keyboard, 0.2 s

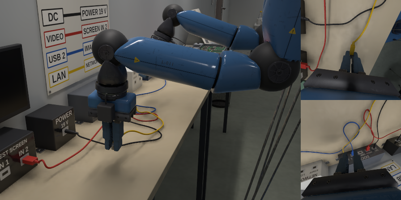R -21 269 1062, -45 88 -14, -22 -26 -94, 19. L -85 327 645, -2 100 9, 96 5 -26, 11. Base. Camera 389, 0 33 95, 100 0 0

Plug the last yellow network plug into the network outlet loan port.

R> d12 r1 s9 k11 q3 j2 L> d4 r5 w46 i5 e10 j1 x11
